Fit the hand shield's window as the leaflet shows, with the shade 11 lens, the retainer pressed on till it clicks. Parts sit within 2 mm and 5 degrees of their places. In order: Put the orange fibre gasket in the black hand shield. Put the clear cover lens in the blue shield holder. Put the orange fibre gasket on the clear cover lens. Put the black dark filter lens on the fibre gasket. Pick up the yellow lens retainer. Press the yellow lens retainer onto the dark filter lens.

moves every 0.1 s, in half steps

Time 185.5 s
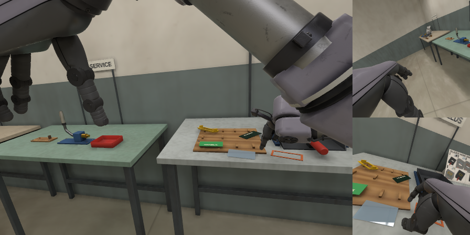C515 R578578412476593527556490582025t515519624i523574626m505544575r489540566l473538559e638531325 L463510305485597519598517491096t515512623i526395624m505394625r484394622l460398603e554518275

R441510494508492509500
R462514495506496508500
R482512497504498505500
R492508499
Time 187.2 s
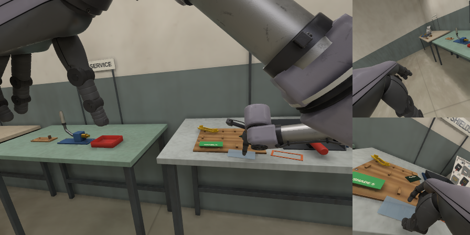C515 R564586418490597523553486584025t515519624i523574626m505544575r489540566l473538559e618528335 L463510305485597519598517491096t515512623i526395624m505394625r484394622l460398603e554518275

R484524521493502482500
R493518511
R501514502
R500508500
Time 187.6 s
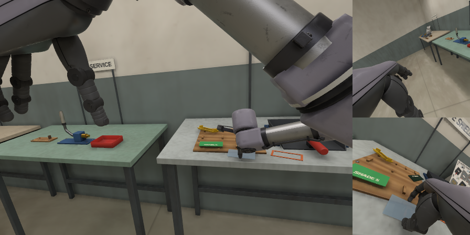C515 R562590421499598520552484584025t515519624i523574626m505544575r489540566l473538559e611525341 L463510305485597519598517491096t515512623i526395624m505394625r484394622l460398603e554518275

R498504501
hold
hold
Rt501501500i500498500
Rt501505500i500495500
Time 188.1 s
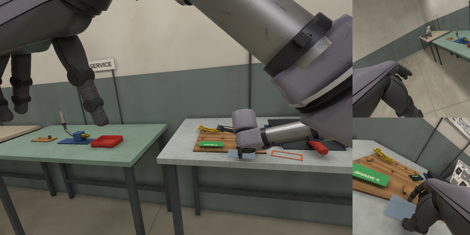C515 R562590421498598520552484584025t514519624i523573626m505544575r489540566l473538559e611525341 L463510305485597519598517491096t515512623i526395624m505394625r484394622l460398603e554518275

hold
Rt501501500i500499500
Rt501505499i500495499m500500499
Rt501509499i499491498m500500497r500500497l500500498
Rt501512498i499488497
